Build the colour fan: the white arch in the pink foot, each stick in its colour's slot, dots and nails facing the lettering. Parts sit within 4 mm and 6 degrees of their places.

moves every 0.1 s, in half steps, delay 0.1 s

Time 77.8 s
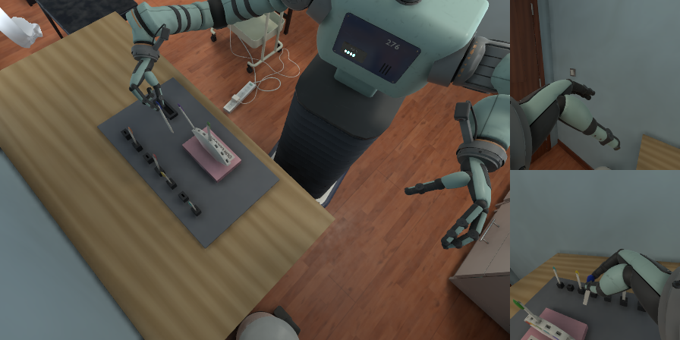C567 R454658360556558440428497430000t513533604i513547605m505534557e486666454 L581610279424554464481535592081t513510603i518411604m503411605e683585311

R534504534484498482500
R527508529487498485500
R521510521491498489500
R519510513494498494500
R513504507
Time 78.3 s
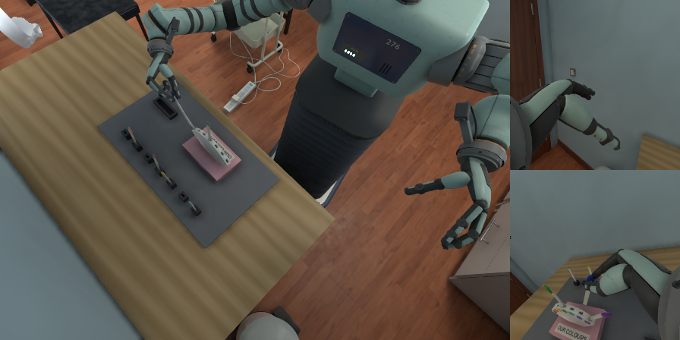C567 R462660367564542435429499430000t513533604i513547605m505534557e496673460 L581610279424554464481535592081t513510603i518411604m503411605e682585311

hold
hold
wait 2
R509506503501504499500
R516512501503510497500
R516510501501510496500
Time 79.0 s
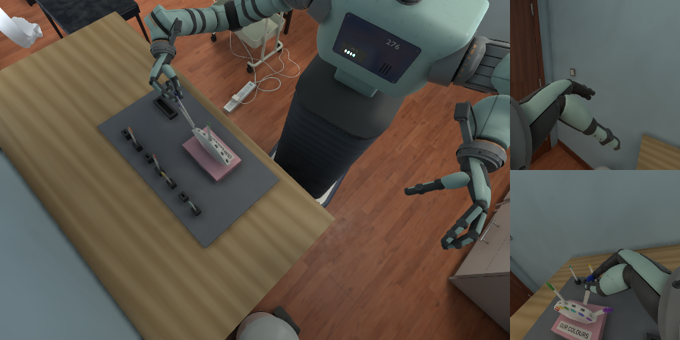C567 R464661368563541435428500430000t513533604i513547605m505534557e499674462 L581610279424554464481535592081t513510603i518411604m503411605e682585311

R513508501500510497500
R510510498501508499500
R508512497501504499500
R507512496
R508512494
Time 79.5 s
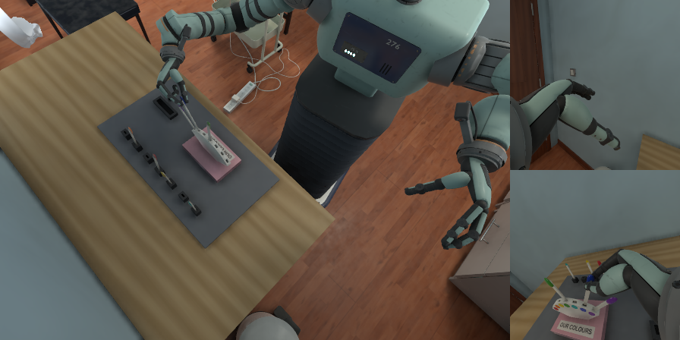C567 R466665367559540430423503436000t513533604i513547605m505534557e504677463 L581610279424554464481535592081t513510603i518411604m503411605e682585311

R510514493e513514490
R510516493e514516489
R510516493
R508514494
R506506497
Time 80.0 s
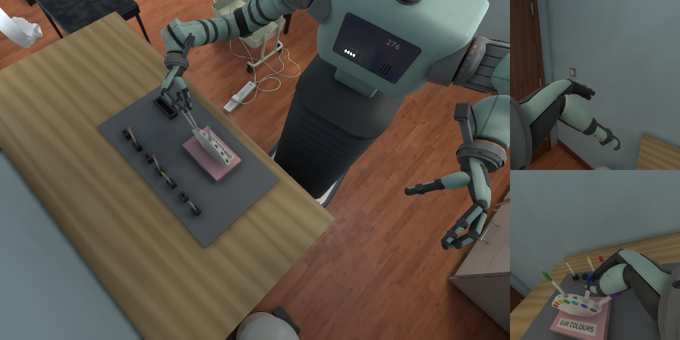C567 R469670365559540430423503436000t513533604i513547605m505534557e507680461 L581611279424554464481535592081t513510603i518411604m503411605e682585311

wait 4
Rt500503499i500497499
Rt499500500i500499500
Rt500499500i500501500
Rt500498500i500502500
Rt500498500i500503500
Rt500497500i499503500
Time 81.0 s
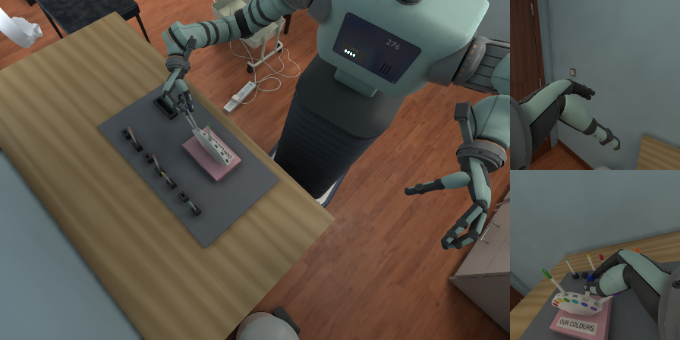C567 R469671364559540430423503436000t513531605i513548605m505534557e507680461 L581610279424554464481535592081t513510603i518411604m503411605e682585311

Rt500493500i499507500m500500501
Rm500500502
R501498501m500502504
hold
hold
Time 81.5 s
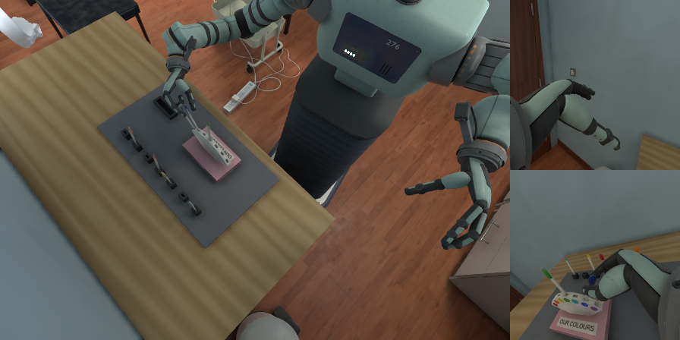C567 R469671364559540430423503436008t513524605i513555605m505534559e507680461 L581610279424554464481535592081t513510603i518411604m503411605e682585311

hold
Rm500501501
Rm500501501
Rm500501501
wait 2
R492486511
R480474520
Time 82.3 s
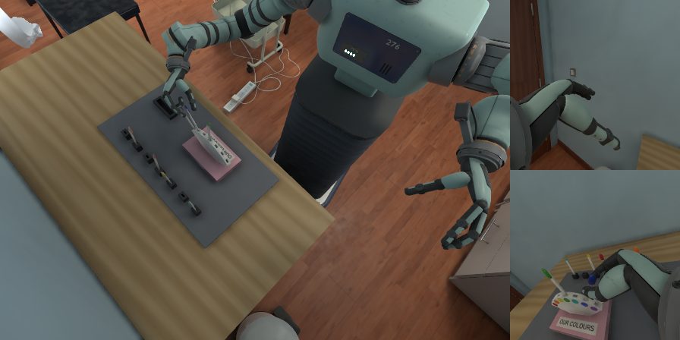C567 R469671365559540430423503436010t513523605i513556605m505537562e507680461 L581610279424554464481535592081t513510603i518411604m503411605e682585311

R466458517503500503500
R449446506503498506500
R435452475503496508500e430468462
R427466446503496511500e429472433
R429490427504496513500e437478419
